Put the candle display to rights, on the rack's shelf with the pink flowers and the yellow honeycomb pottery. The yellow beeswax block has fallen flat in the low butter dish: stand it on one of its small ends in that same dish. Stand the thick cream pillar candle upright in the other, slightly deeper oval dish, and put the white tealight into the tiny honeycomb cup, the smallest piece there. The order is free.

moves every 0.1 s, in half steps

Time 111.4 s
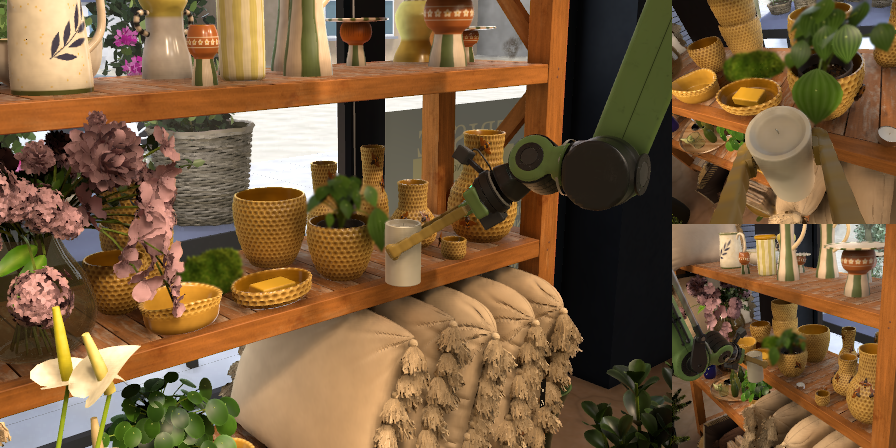C514 R522590567423556531537500593057e623441503

R403482447500512500500
R401480448498512501500
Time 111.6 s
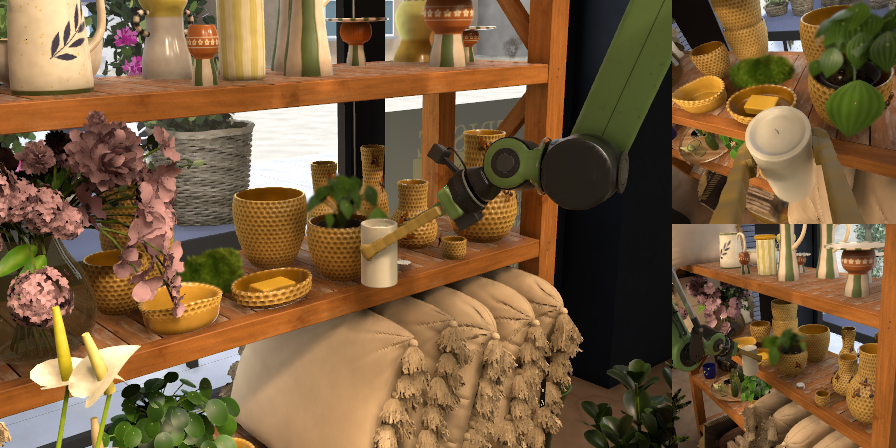C514 R512588562425556534541499591057e620441499

R399482448499514502500
R402482450501514502500
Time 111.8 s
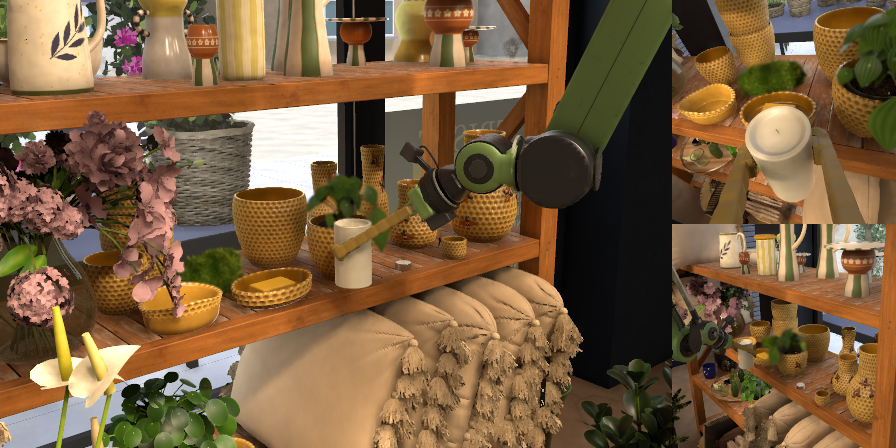C514 R498586555427556539547500588057e616442495

R412484455500512500500
R426484462498510501500
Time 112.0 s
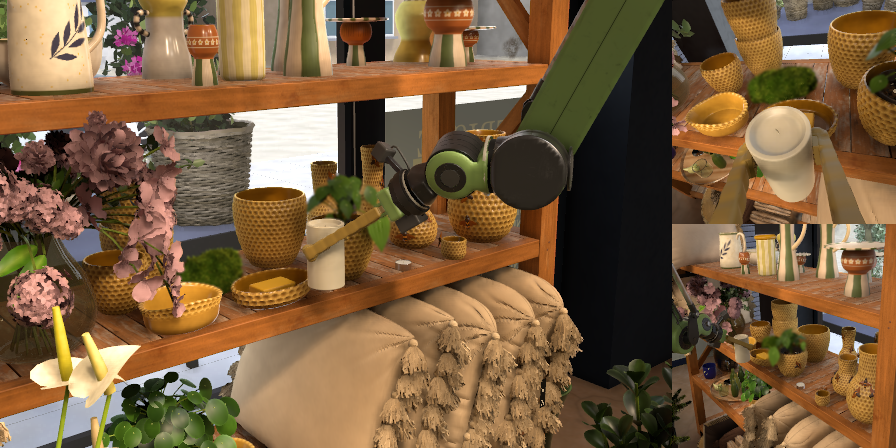C514 R488585550429556543551499586057e612443493

R447486473499506502500
R466492480501504502500
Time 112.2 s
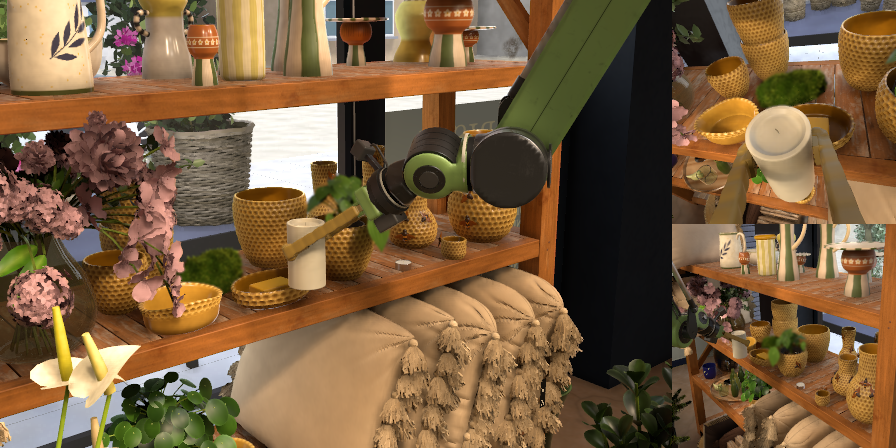C514 R482584548430556544554500584057e610444491

R487494489
hold
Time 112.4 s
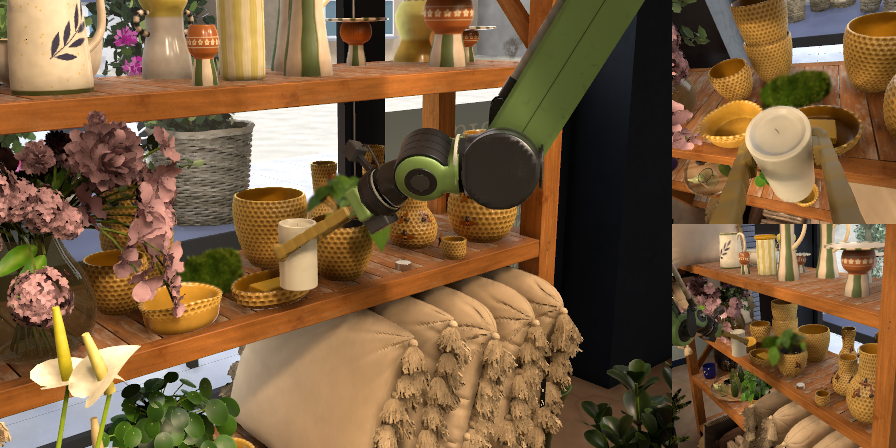C514 R480583546430556545554500584057e608444491

hold
R502496499
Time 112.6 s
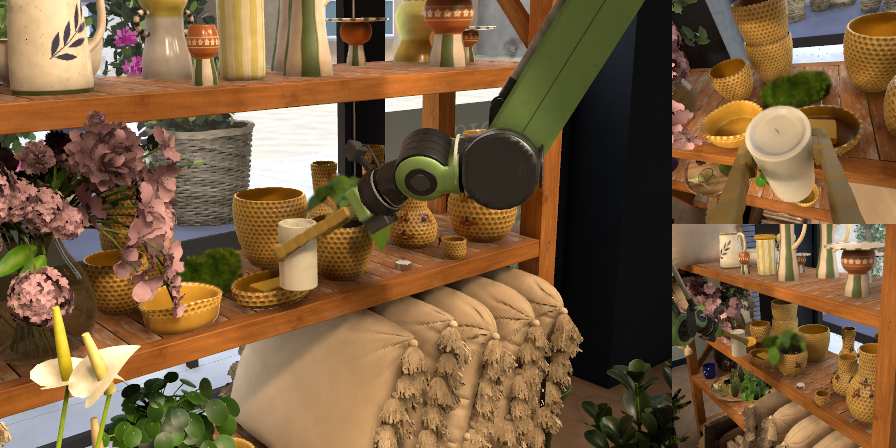C514 R480583546430556545554500584057e609444491

R498496499
R486496502500496500500
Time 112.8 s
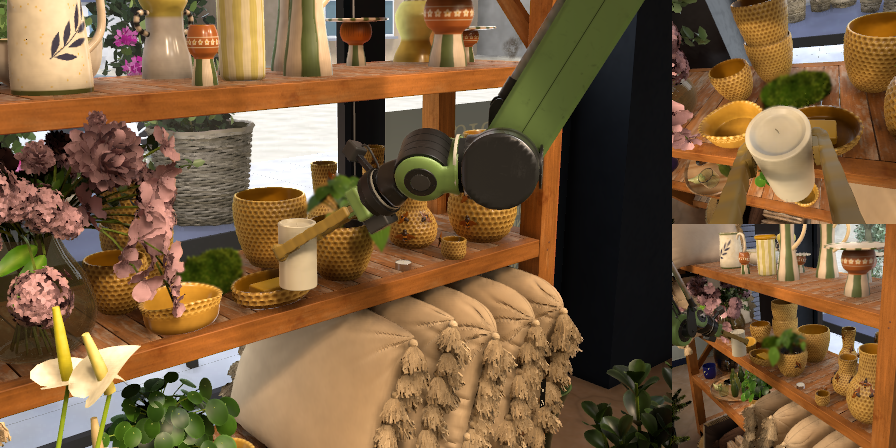C514 R480583547430556545554500584057e608444491

R470496506500490500500
R446496514500484500500
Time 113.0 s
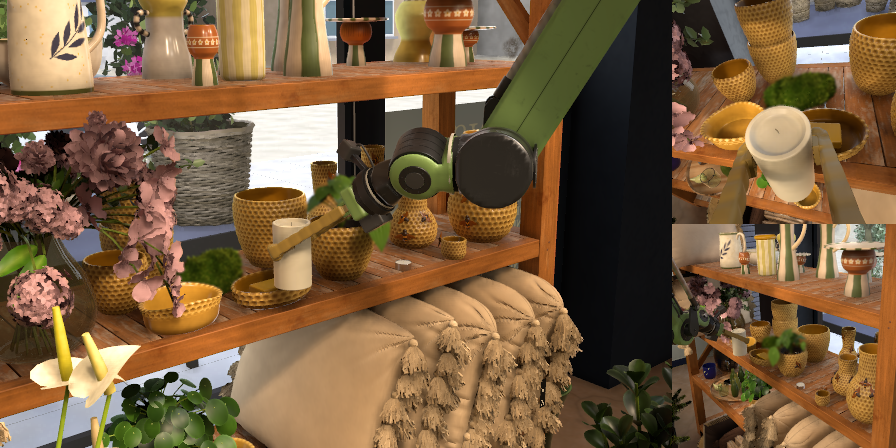C514 R477583547429556543551500586057e607445492

R424496518500478500500
R409496516500474500500
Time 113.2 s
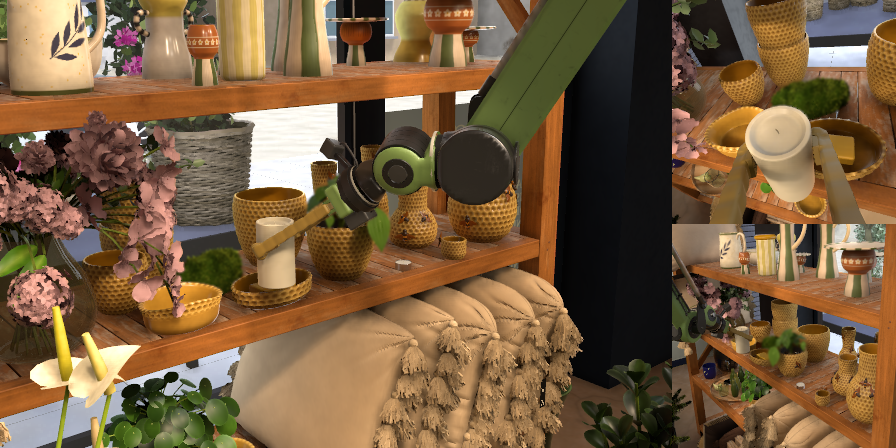C514 R471583549427556539547500588057e604447494

R410496511501472502500
R414494494501470502500
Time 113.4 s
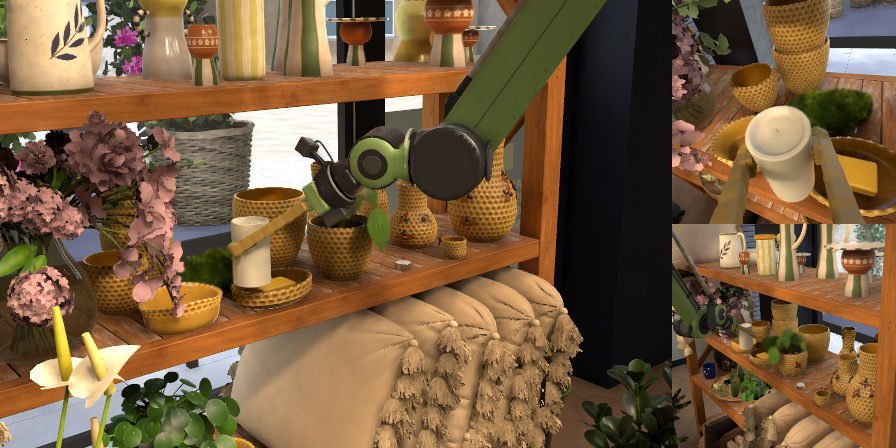C514 R459583551423556529536500593057e600449497

R416494481501470502500
R423496469500472500500
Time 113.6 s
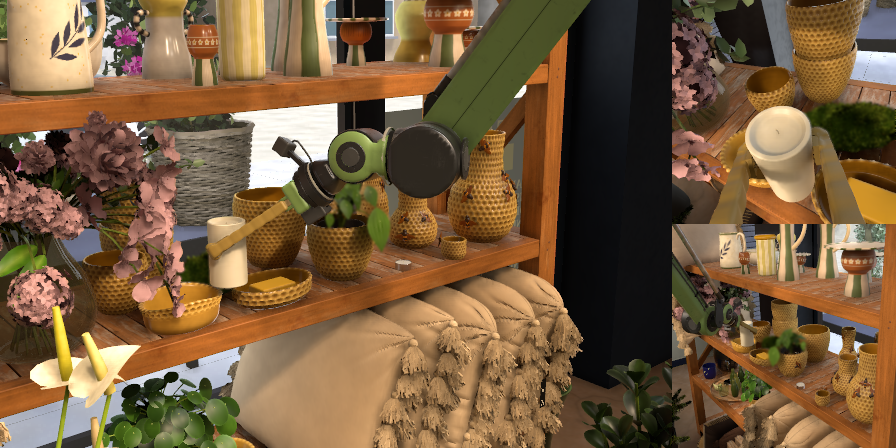C514 R450583549420556521526500597057e596452499

R429502467500474500500
R444510469500478500500
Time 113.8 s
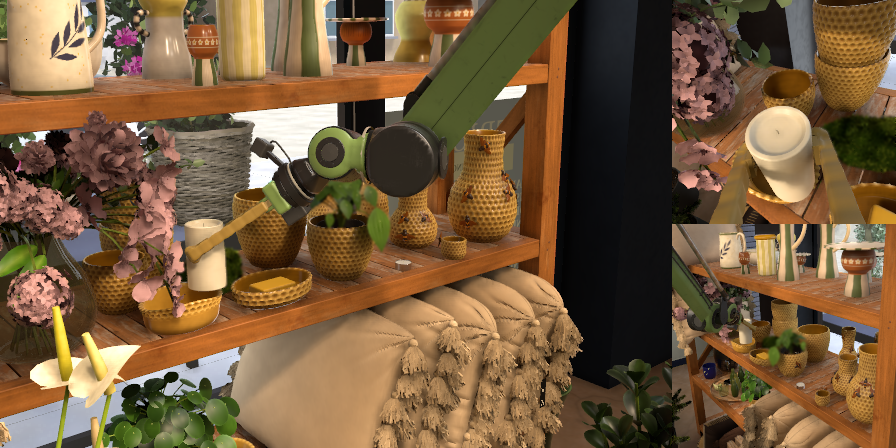C514 R442584546419556514517500599057e592454500

R461522477501484502500
R482534486501490502500
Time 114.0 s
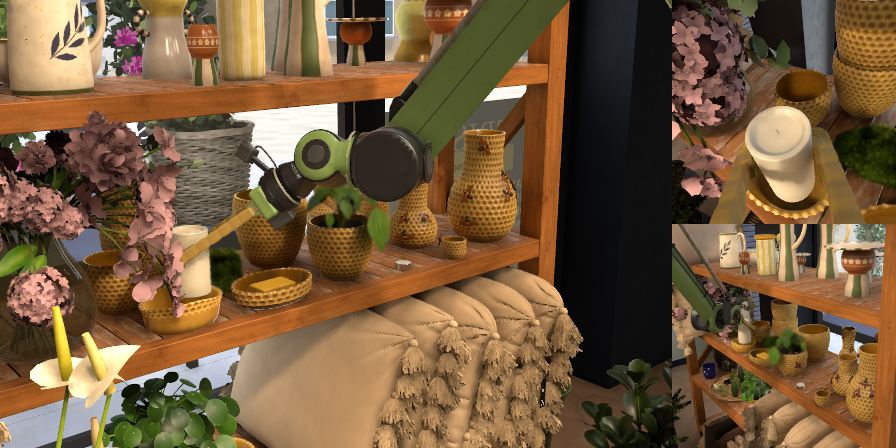C514 R438586544418556509510500599057e588457502

R494542493
R501536498
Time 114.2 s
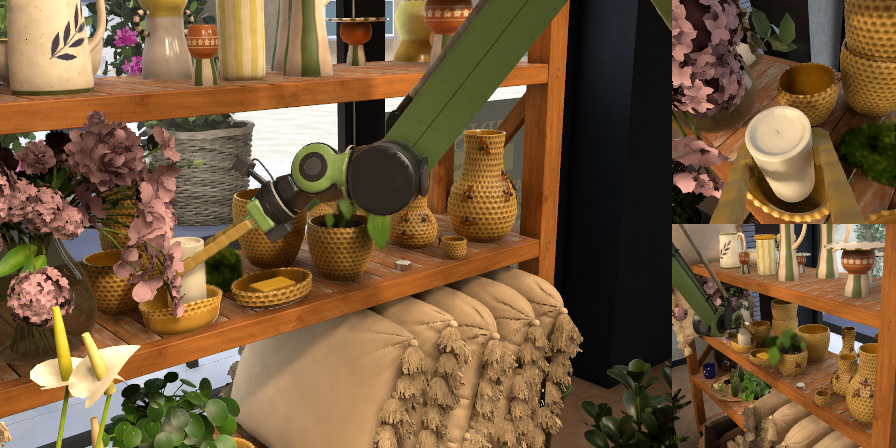C514 R437591544417555507509500600057e584460503

R501530498499500498518
R502518499
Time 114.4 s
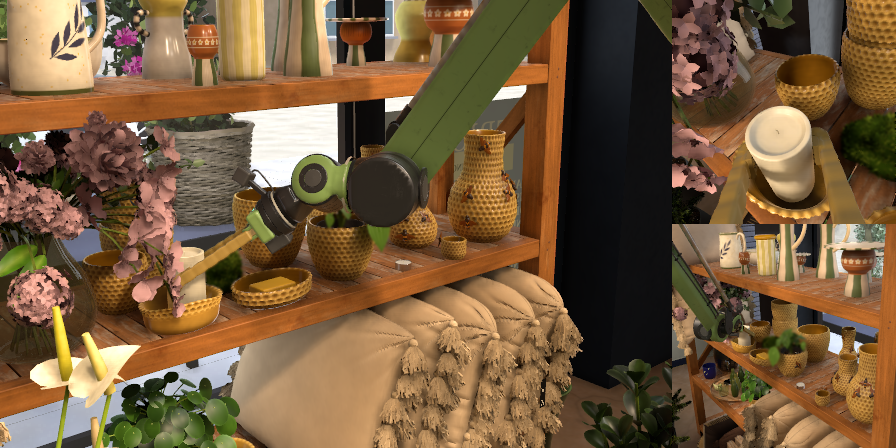C514 R437595544417556507508500600057e582462504

R502508499
hold
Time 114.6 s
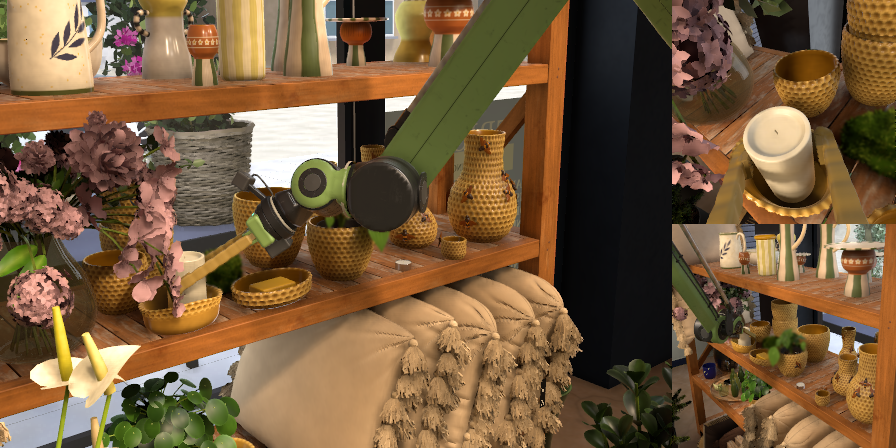C514 R437596544417556507508500600070e581463504

hold
hold
hold
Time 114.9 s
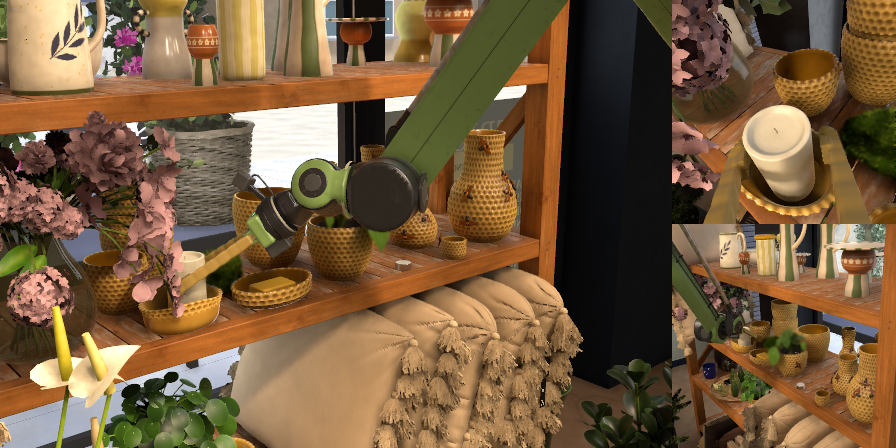C514 R437596544418556507509500600075e581463504

hold
R510490497499504498500
R520480497497510497500
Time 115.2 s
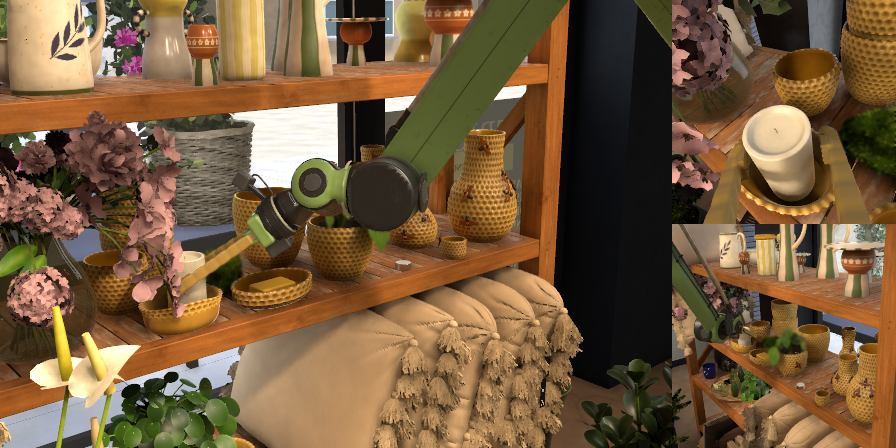C514 R437595544418557508509500600075e582462504

R537470499497516495500
R550466503496522491505
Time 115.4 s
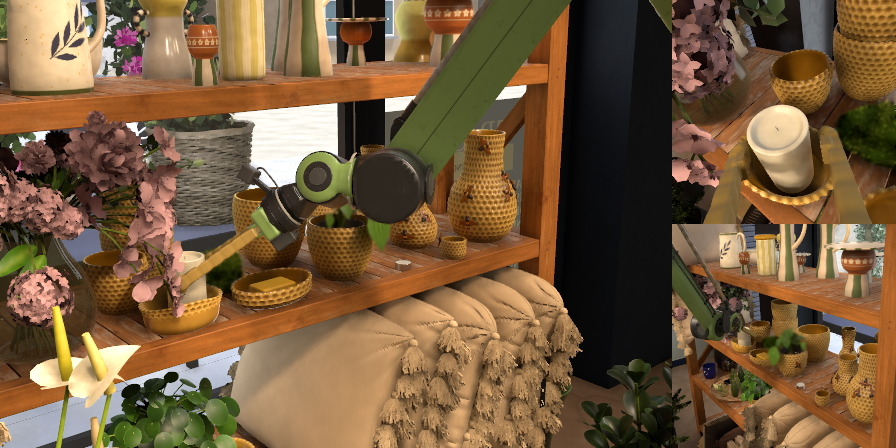C514 R441593544419558511515502599075e586459502

R568468513494530487500
R578476521494534485500
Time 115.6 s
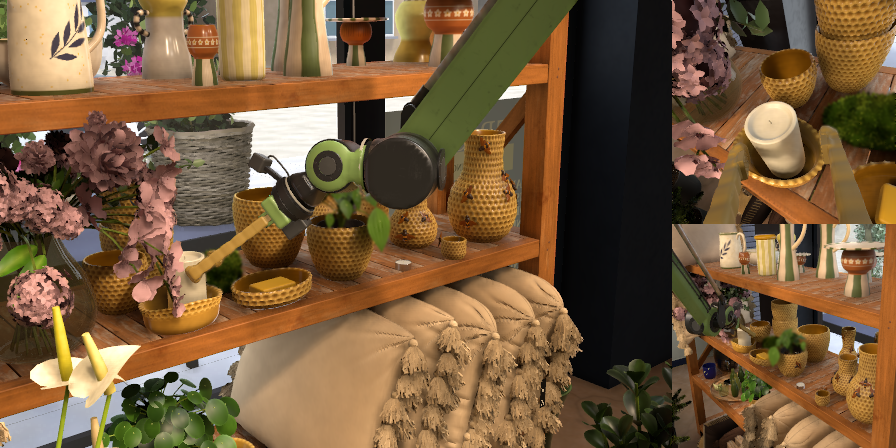C514 R448589545424562518525503597078e591454499

R583492534492536486500
R582504542492536484500
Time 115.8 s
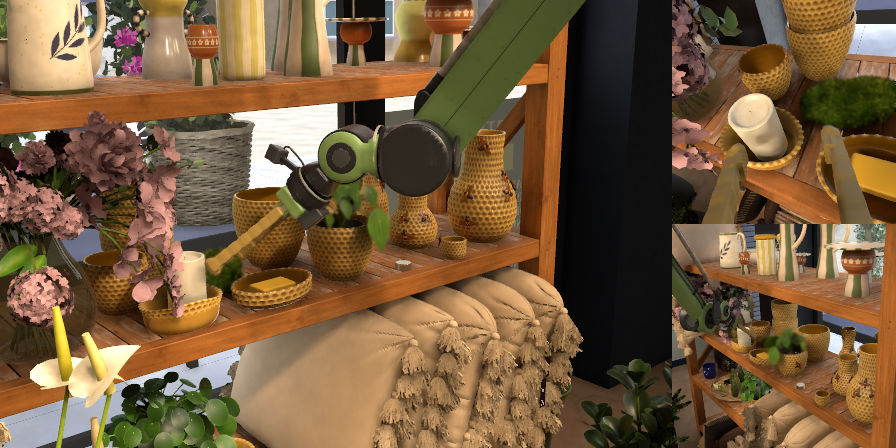C514 R456588548430566525537504593080e597451497

R576510544493536483500
R565510541493536483500
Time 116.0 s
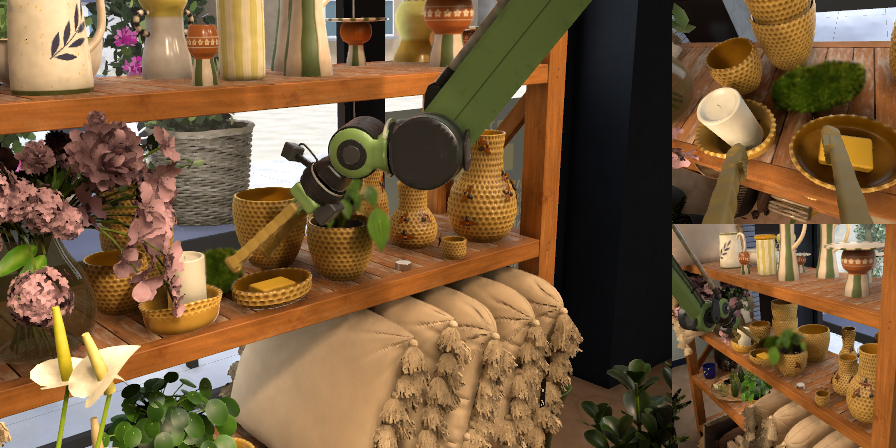C514 R464590553437571532549504587080e600449497

R553506536492536484500
R540504533492536484500
